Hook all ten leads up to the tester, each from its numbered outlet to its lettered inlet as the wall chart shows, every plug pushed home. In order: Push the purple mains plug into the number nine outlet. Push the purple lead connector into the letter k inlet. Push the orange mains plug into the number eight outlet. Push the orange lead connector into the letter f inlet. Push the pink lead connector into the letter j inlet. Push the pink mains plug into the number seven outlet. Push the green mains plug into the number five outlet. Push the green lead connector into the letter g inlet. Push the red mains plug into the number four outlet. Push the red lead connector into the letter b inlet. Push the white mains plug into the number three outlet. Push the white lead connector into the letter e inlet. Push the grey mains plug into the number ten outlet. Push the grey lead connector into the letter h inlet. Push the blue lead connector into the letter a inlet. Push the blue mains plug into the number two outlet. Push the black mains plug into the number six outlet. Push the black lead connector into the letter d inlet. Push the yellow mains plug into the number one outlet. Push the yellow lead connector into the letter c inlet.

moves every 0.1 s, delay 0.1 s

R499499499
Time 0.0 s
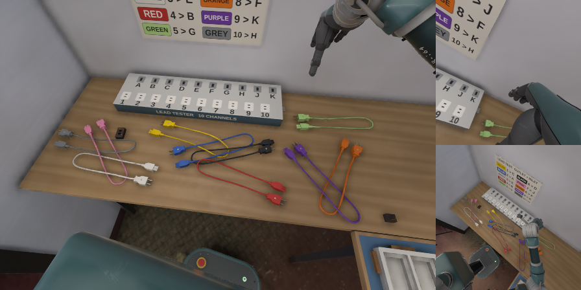C558 R559576367500600500530500596096t515488623i521606624m504606625r487607622l472604602e602554283 E518558

R498497499
R499491499e500492500
R498482499e500483500
R499474499e500477500
R498473499e499476501
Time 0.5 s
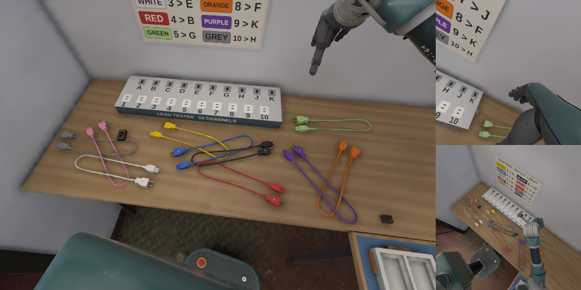C558 R558575366500600500530500596096t515488623i521606624m504606625r487607622l472604602e602555283 E518558

R499474500e499476501
R498476500e500477500
R498478499e500478500
R498481499e500480499
R499486499e500484498
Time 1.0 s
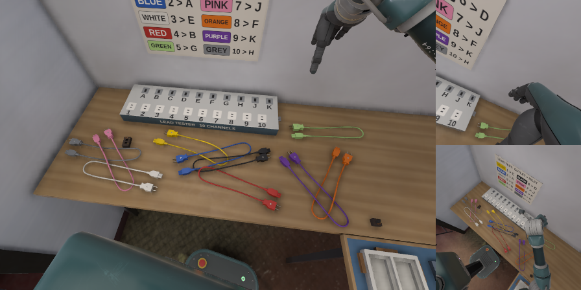C558 R558574367500600500529500596096t515488623i521606624m504606625r487607622l472604602e602554283 E518558

hold
Re500500500
hold
hold
hold
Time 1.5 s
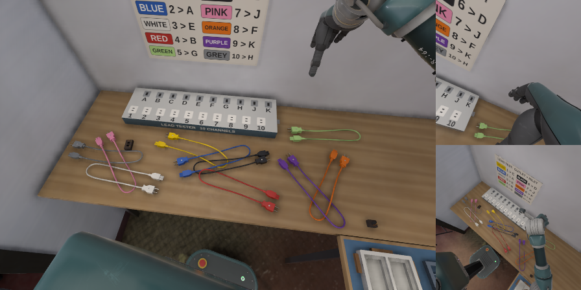C558 R559576367500600500530500596096t515488623i521606624m504606625r487607622l472604602e602554283 E518558

hold
Ri498500500m500487500r500495501
Ri496500500m500461491r500472499l501485506
Ri495500500m501443468r501440477l505454502
Rm502453453r502441452l507436478
Ri498500500m502476459r505465447l506452454
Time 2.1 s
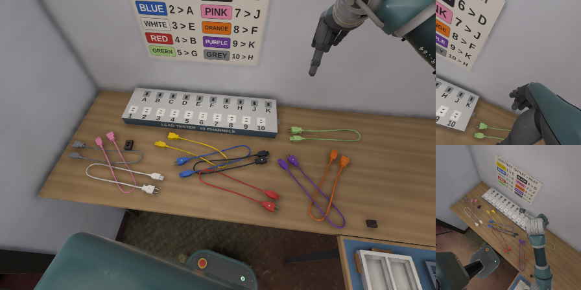C558 R558576367500600500530500596083t515488623i518606624m504568616r485575620l473586609e602554283 E518558

Rm501494478r502491467
Rl501499476
Rr500500497
Rr500500498l500501497 B500500502
B499501508
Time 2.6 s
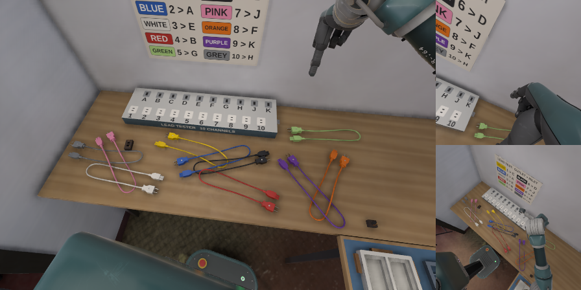C558 R558576367500600500530500596072t515488623i516605624m506544575r490540568l479539561e602554283 E518558

B499501518
B498502530
B497503542
B496504552
B496504560
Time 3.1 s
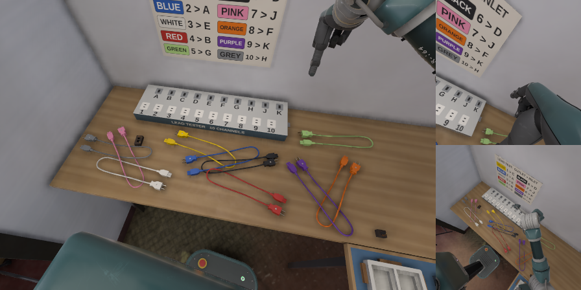C558 R558576367500600500530500596072t515488623i516605624m506544575r490540566l478539560e602554283 E518558

B496504567
B495505573
B494505578
B494506581
B494506583
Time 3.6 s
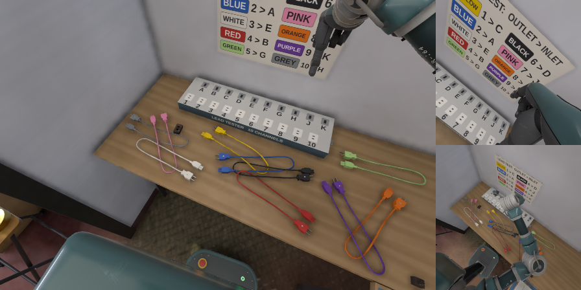C558 R558576367500600499530501596072t515488623i516605624m506544575r490540566l478539560e602554283 E518558

B494506582
B494505581
B495505578
B495505573
B495504566
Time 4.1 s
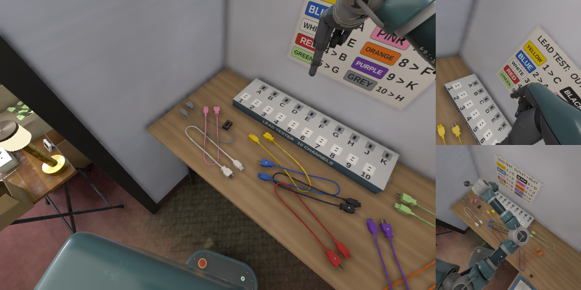C558 R558576367500600500530500596072t515488623i516605624m506544575r490540566l478539560e602554283 E518558

B495504559
B496503551
B498503541
B498502530
B499502519
